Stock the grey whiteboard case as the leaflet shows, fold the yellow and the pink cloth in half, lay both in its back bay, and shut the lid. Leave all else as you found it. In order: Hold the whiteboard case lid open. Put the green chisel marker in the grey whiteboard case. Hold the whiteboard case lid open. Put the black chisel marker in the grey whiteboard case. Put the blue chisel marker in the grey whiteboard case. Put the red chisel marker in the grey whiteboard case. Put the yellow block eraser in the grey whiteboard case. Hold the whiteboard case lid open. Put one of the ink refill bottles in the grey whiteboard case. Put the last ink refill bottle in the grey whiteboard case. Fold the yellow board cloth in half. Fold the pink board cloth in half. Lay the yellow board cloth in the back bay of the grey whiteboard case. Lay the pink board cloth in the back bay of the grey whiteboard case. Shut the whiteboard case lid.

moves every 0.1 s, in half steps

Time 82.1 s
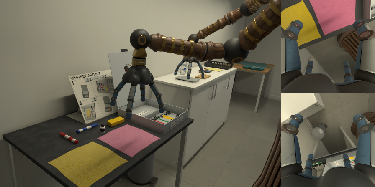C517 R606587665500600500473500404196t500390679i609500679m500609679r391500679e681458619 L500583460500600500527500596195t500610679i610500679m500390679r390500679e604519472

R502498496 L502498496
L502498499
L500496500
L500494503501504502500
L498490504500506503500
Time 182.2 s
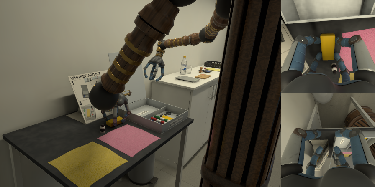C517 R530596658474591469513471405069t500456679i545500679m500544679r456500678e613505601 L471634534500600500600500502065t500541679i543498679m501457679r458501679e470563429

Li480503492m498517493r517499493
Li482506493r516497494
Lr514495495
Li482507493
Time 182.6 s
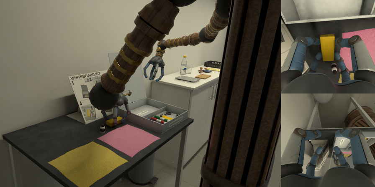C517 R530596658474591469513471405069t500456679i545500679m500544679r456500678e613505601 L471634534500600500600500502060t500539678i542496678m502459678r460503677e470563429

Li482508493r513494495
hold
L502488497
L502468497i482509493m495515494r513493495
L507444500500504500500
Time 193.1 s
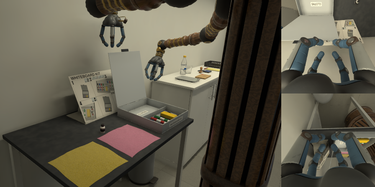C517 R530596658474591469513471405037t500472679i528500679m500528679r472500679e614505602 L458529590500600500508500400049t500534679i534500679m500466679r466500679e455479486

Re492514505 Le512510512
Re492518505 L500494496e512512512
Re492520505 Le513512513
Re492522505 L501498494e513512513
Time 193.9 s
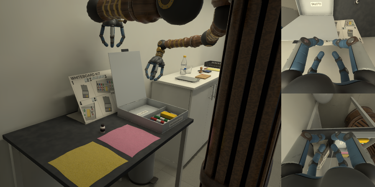C517 R530596658474591469513471405037t500472679i528500679m500528679r472500679e617510603 L457528589500600500508500400049t500534679i534500679m500466679r466500679e456484487

hold
hold
hold
L505520491
R498498496 L510540487
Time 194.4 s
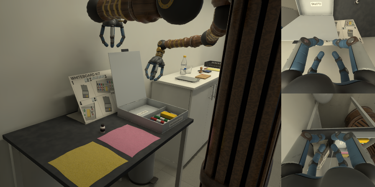C517 R530596658474591469513471405037t500472679i528500679m500528679r472500679e617510603 L458530589500600500508500400049t500534679i534500679m500466679r466500679e455485487

R482504491503498499500 L514558485501498498500
R460512485 L517560482
R436520478504496498500 L534544467
R419528473508494495500 L553516450e474522473
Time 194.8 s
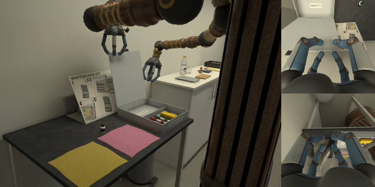C517 R522599656475592469515472405037t500472679i528500679m500528679r472500679e611512603 L462542585500600500510500400049t500534679i534500679m500465679r466500679e452495483

R407530468509492496500e411510505 L572498438502500501500e459488467
R405530469508492495500e402506500 L581490430503500502500e461462463
R406530470508492495500e396510494 L585492427504500505500e466464468
R406534470509492496500e395514489 L583500426505500508500e478486475
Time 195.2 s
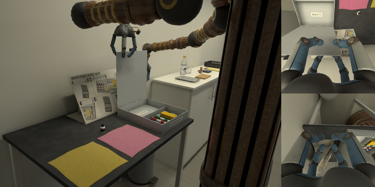C517 R501606650481594473520476405037t500472679i528500679m500528679r472500679e593514603 L479541572496600504510504401049t500534679i534500679m500465679r465500679e442491474

R405534469509492496500e392514482 L585508427508500510500e485508482
R405534469508494495500e385514474 L584514429510500511500e489494484
R408532471508494495500e380514466 L583524431511502513500e493476491
R417528472508494498500e386512465 L580530431511500516500e500484504
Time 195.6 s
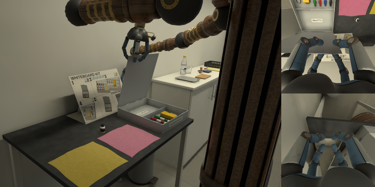C517 R481615645486596476524480405037t500472679i528500679m500528679r472500679e570516599 L496545557487598512508513401049t500534679i534500679m500465679r465500679e439488470

R435520476505494499500e403510463 L580538431512500514500e510504511
R458512484505496499500 L578542435514500515500
R480504490 L572546438513500517500e522514525
R494500494 L567546447511500516500e528480535
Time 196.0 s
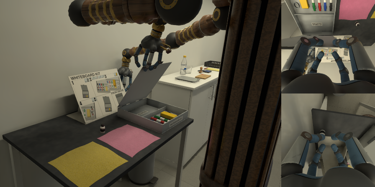C517 R470618642488597479527482405037t500472679i528500679m500528679r472500679e557517594 L512554544474594522506525403050t500535679i535500679m500465679r465500679e442490474

R502498497e484506493 L551536458509500512500e527472530
L533524471505500508500e518492520
L515508483
L503504490500500500500
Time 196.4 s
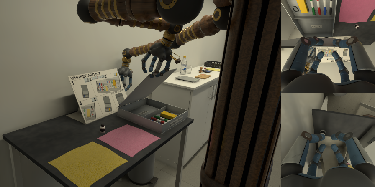C517 R470619642488597479527483405037t500472679i528500679m500528679r472500679e557517594 L520560538468591527505530405050t500535679i535500679m500465679r465500679e447486480

hold
L499498497i500500499
hold
Lt500500499
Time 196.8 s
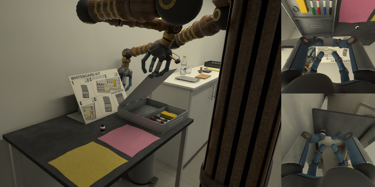C517 R470619642488597479527483405037t500472679i528500679m500528679r472500679e557517594 L520560538468591527505530405050t500535679i535500679m500465679r465500679e447486480

R505496496
R505494496
hold
hold
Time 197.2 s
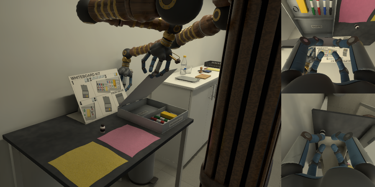C517 R471618642488597479527483405037t500472679i528500679m500528679r472500679e558517594 L520560538468591527505530405050t500535678i535500678m500465679r465500679e447486480

hold
R496496500502506504500t500502500i499500500m500498500r501500500
R490498506505514508500t500504499i494500498m500495498r505500498 Li499499500
R484504507507518509500t500502500i497500500m500498500r502500500
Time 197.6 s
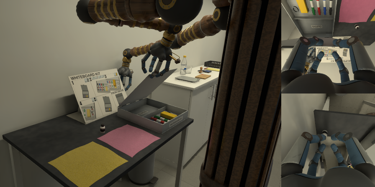C517 R469618643483597482521486403032t500475679i525500678m500526678r475500678e560518595 L520560538468591527504530405050t500535678i535500679m500465679r465500679e447486480

R482510503507518509500t500501499i498500499m500498499r502500499
R482518494505512508500t500504498i495500498m500495498r505500498 Lt500499501
R486524489t500500501i499500500m499500500r499500500
R489522487t500502500i496500499m500497499r503500499
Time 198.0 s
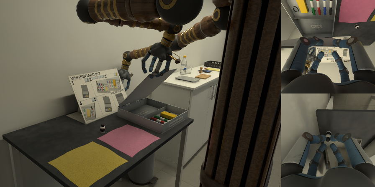C517 R465623643478597486515489402028t500476678i522500678m500523677r477500677e561521594 L520560538468591527504530405050t500535679i535500679m500465679r465500679e447486480

R494518487t500504498i493500497m500494497r506500497 Li499499501
R494516487t500500501i502500501m500501501r499500501
R494514487t500500501i501500501m500501501r498500501 Lt500500499
R494514487t500502500i498500500m500499500r501500500
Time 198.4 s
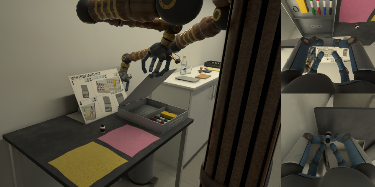C517 R463628641478597486515489402026t500477679i521500678m500522677r477500677e558523592 L520560538468591527504530405050t500535679i535500680m500465679r465500679e447486480

R495512488t500499500i503500501m500502501r498500501 Li499500499
R498506492r499500501
Rr498500502
Rm500501501
R501496494t500502501i498500501m500499501r501500501
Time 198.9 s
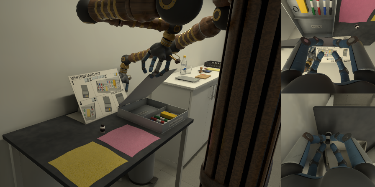C517 R462629640478597486515489402028t500476679i524500679m500524678r476500679e557524591 L520560538468591527504530405050t500535679i535500679m500465679r465500679e447486480

Rt500508500i492500500m500493500r507500500
Rt500505500i493500500m500490500r505500500 Li499500499
Rt500506500i494500500m500495500r506500500
Rt500500499i500500499m500495500r506500500
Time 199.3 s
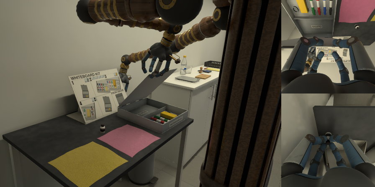C517 R462629640478597486515489402016t500482679i518500679m500517679r481500679e557524591 L520560538468591527504530405050t500535679i535500679m500465679r465500679e447486480

Rt500503498i496500498m500497498r504500498
Rt500506496i491500495m500492495r508500495
hold
Rm499494496
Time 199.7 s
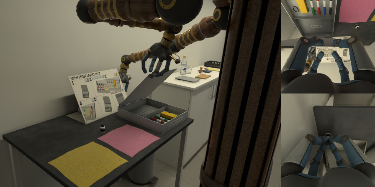C517 R462629640478597486515489402013t500483678i516500678m501516678r484500678e557524591 L520560538468591527504530405050t500535679i535500679m500465679r465500679e447486480

hold
hold
Ri492499496
Rm499493496r506499496
R500496496t500506497r507499496 Lt500499500i500499500
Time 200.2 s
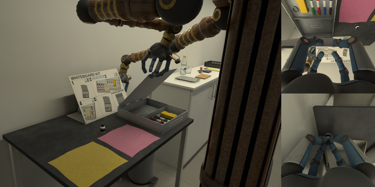C517 R462629640478597486515489402013t500484678i516500678m500516678r484500678e557524591 L520560538468591527505530405050t500535679i535500679m500465679r465500679e447486480

hold
hold
Ri491499495
hold
R502492497t500507497m500492496r508499496 L498496499i499499500
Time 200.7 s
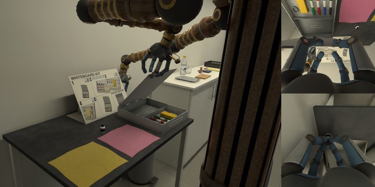C517 R462629640478597486515489402013t500484678i516500678m500516678r484500678e556524591 L520560538468591527504530405049t500534679i535500679m500465679r465500679e447486480

R511478504 L486488508498500496500
R522462513i490499495 L472474520493500491500
R536442526500502500500t500507496m499491495r509499495e531470523 L453460535489500487500
R549428531500504500500e546460532 L439452548488500486500
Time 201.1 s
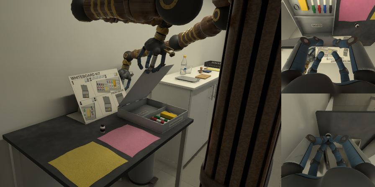C517 R467620645478597487513490401012t500484678i516500678m500516678r484500678e563521595 L512554544475594521506523403049t500534679i535500679m500465679r465500679e443485475

R567426533500508500500e567462535 L427448557487500483500
R580434529501512498500 L423450559485500482500
R591448524501518498500 L422458561485500482500t500501500e486494485
R600462513499524497500 L421466562487500483500i499500500e497496498
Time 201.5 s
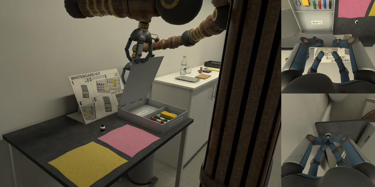C517 R485608651478597491502491400012t500484678i516500678m500516677r484500678e584513603 L496545557488599510509511401050t500535679i535499679m500465679r465500679e439482470

R605476504499528497500 L419472566489500484500e505498508
R606488498501530498500 L420480564489500487500
R607496489501532498500 L419488561493500489500
R606498482500532500500e607496492 L423494559495500492500e525500529
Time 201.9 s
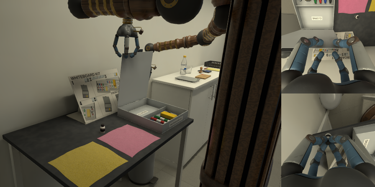C517 R508606651477597497479492403012t500484678i516500678m500516677r484500677e610510604 L479541572500600501509501400050t500535679i534500679m500465679r465500679e441482473

R604496474500532500500e603492487 L431500554498500496500e529494533
R604496466500534500500e604496478 L436502548i501500500e531496535
R598496456502534501500e602500470 L440504546e535498535
R597498451502534501500e598500465 L441496544e539494540
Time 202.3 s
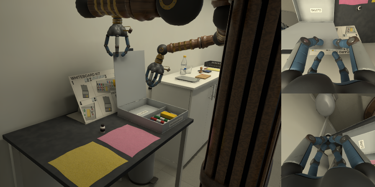C517 R530606643476597505454493411012t500484678i516500678m500516677r484500677e636508599 L465542583501600499509499400050t500535679i535500679m500465679r465500679e446481479

R592498443501532503500e595502458 L455464536t500499500e539478537
R591500438498532503500e591506452 L470434524e535464530
R587498433500532504500t500508496i489499494m499492496r508499496 L481432512e530462527
R584498429501532503500 L490450506
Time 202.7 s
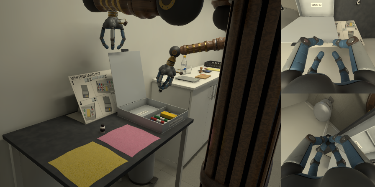C517 R550606630475596512434492425012t500484678i516500678m500516678r484500678e659509587 L458530589501600500509500400049t500534679i535500679m500465679r465500679e452474484

R581498427501532503500 L495474501
R577498425500532504500e577512429
R569500423500534507500e567480442
R561500417500534507500e554450460 L500498496
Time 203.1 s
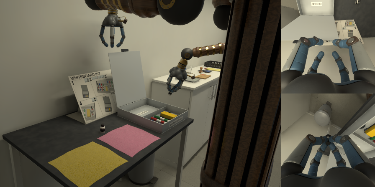C517 R566606615475595520417490444012t500484678i516500678m500516678r484500678e677509572 L458529589500600500509500400049t500534679i535500679m500465679r465500679e453472485

R547500414500534507500e539446474
R528500410499534509500e521450489
R501500408499534509500e503478502
R476502407499534509500e484510516
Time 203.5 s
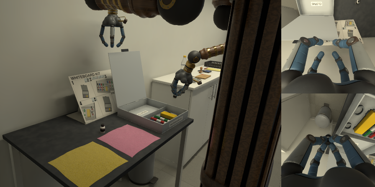C517 R570606596474593527407484467012t500484678i516500678m500516678r484500678e684500567 L457528589500600501509501400049t500534679i535500679m500465679r465500679e453472485

R455512411499532509500e462536533
R447526417501530510500e444546548
R454550436500522507500e432542555
R469568454500514504500e442548540
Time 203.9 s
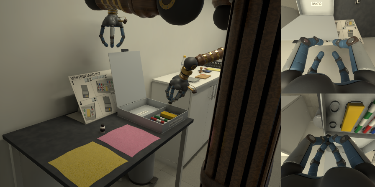C517 R560614580474591533404478486012t500484678i516500678m500516678r484500678e674509575 L457528589500600501509501400049t500534679i535500679m500465679r465500679e453472485

R485564475499508502500e465546516
R495546488
R501522494
hold
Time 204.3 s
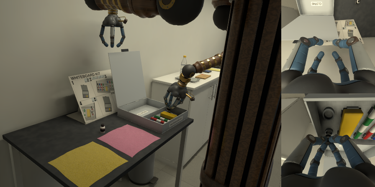C517 R559623578475591533403477488012t500484678i516500678m500516678r484500678e670517576 L458528589500600501509501400049t500534679i535500679m500465679r465500679e453472485

hold
hold
R500498500
hold
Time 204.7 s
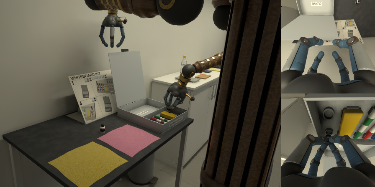C517 R559623579475591533403477488012t500484678i516500678m500516678r484500678e669517576 L457529589500600501509501400049t500534679i535500679m500465679r465500679e453472485

R499500497502500501500
R498504499
R497506501
R498508499
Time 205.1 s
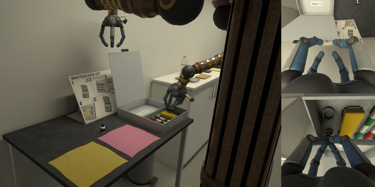C517 R558624579474591533403477488012t500484678i516500678m500516678r484500678e669518576 L458528589500600501509501400049t500534679i535500679m500465679r465500679e453472485

R499508497
R503504495498500499500t501508495i489498493r507499496
R502502497494500494500
R496502502489500487500
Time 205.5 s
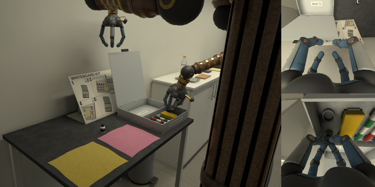C517 R558626579477592530403480489012t500484678i516500678m500516678r484500677e668518577 L458528589500600501509501400049t500534679i535500679m500465679r465500679e453472485

R491506507486500485500
R491510507486500485500
R492510505491500488500t500504498i495499497m500496498r504500498
Rt500500501i500500501m501500500r500501500
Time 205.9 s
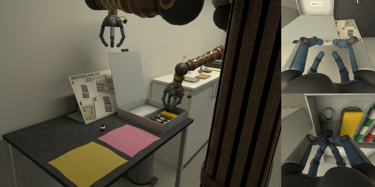C517 R557626580486596523401488490012t500484677i515500677m499516678r483500677e659514585 L458528589500600501509501400049t500534679i535500679m500465679r465500679e454472485

R497508498t500499500i502500501m501501500r499500500
R497508498t500498500i503500501m501502500r499500500
Rt500497500m500502500r498500500
Rt500497501i504500501m500503500r497500500
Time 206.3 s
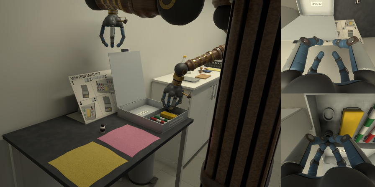C517 R557627580487596523401489490016t500482677i517500677m500518678r481500678e658514586 L458528589500600501509501400049t500534679i535500679m500465679r465500679e454472485

Rt500495501i505500501m500504500r496500500
Ri505500501
Rt500496500i504500500m500502500r499500500
Rt500498500i501500500
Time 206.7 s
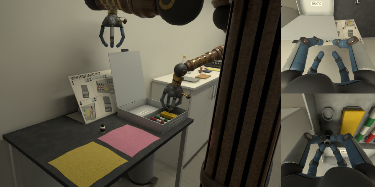C517 R556627580487596523401489490025t500477678i522500678m500521678r478500678e657515586 L457529589500600501509501400049t500534679i535500679m500465679r465500679e453472485

Rt500501500
Ri499500500
R502496497r500501500
R501488498
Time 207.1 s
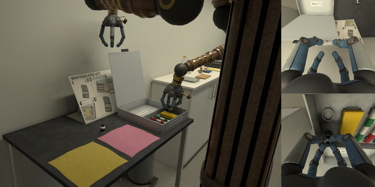C517 R557627580486596523401488490024t500479678i522500678m500521678r478500678e658515586 L457528589500600501509501400049t500534679i535500679m500465679r465500679e453472485

R499480497
R500484496t500499500i501500500m500501500r500499500
R499492497m500501501r499499501
Rt500498501i502500501m500502501
